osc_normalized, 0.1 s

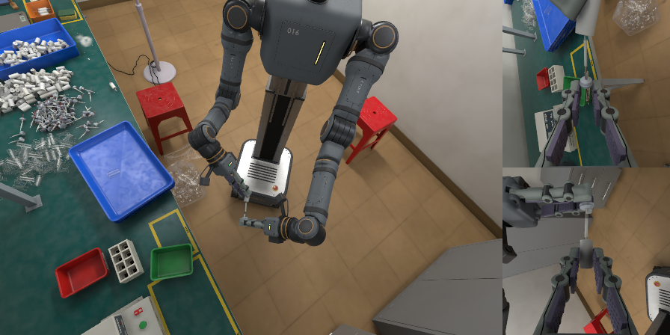R 542 -72 302, 34 69 -64, -15 -63 -76, 18. L 631 -37 267, -8 -76 -65, -36 63 -69, 14. Camera 826 -48 1038, -46 -2 -89, -23 97 9

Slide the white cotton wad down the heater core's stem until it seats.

[0.000, 0.000, 0.000, 0.000, 0.000, 0.000, 0.66, 0.000, 0.000, 0.000, 0.000, 0.000, 0.000, 0.84]
